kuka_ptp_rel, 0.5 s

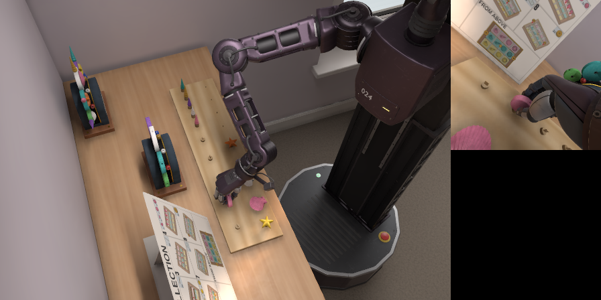R joints 77 36 -120 106 27 -70 118, 484 -140 46, 0 0 -100, 94 -34 0, 8, tips 13 29 105, 20 51 105, 6 50 105, -8 34 55, -18 33 49. Torso joints 695. Base. Camera 863 303 1215, -34 -42 -84, -77 64 0

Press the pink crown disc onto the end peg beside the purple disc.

PTP_REL {A1 1.44, A2 0.78, A3 0.71, A4 1.87, A5 1.35, A6 -1.16, A7 -0.94}
GRIP(0.0)
SET_thumb({thumb_x 0.0, thumb_y 3.1, thumb_z -1.4})
SET_index({index_x -0.3, index_y -2.7, index_z -0.6})
SET_middle({middle_x -1.0, middle_y -2.0, middle_z -0.4})
SET_ring({ring_x 0.1, ring_y -0.1, ring_z -2.8})
SET_little({little_x 0.4, little_y 0.1, little_z -2.4})
